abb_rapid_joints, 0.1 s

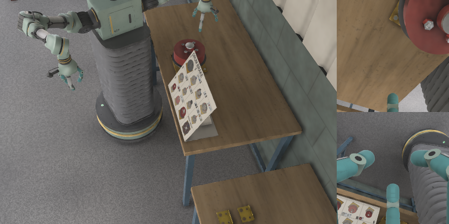R joints 153 53 -145 89 -94 112 5, 443 -428 324, 1 0 -100, -93 36 0, 50, tips 0 -33 147, 28 16 147, -28 17 146. L joints 135 84 -104 119 -133 151 -72, 308 444 264, 0 0 -100, 67 -75 0, 142, tips 0 82 147, 71 -41 146, -71 -41 146. Torso joints 335. Base. Camera 1621 -579 1518, -52 31 -80, 51 86 0
T_ROB_R: MoveAbsJ [152.8,53.2,-145.1,89.5,-94.1,111.7,4.6], vmax, fine, tool0;
T_ROB_R: g_MoveTo 50.0;
T_ROB_R: Set_thumb [0.0,-33.4,146.6];
T_ROB_R: Set_index [28.4,16.4,146.6];
T_ROB_R: Set_middle [-28.5,16.5,146.3];
T_ROB_L: MoveAbsJ [134.9,84.4,-104.4,119.2,-133.0,150.8,-72.3], vmax, fine, tool0;
T_ROB_L: g_MoveTo 142.1;
T_ROB_L: Set_thumb [0.0,82.3,146.7];
T_ROB_L: Set_index [71.1,-41.4,146.3];
T_ROB_L: Set_middle [-70.8,-41.0,146.3];
Set_torso [335.1];
Set_base [0.0,0.0,0.0];

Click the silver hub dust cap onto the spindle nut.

Stop;
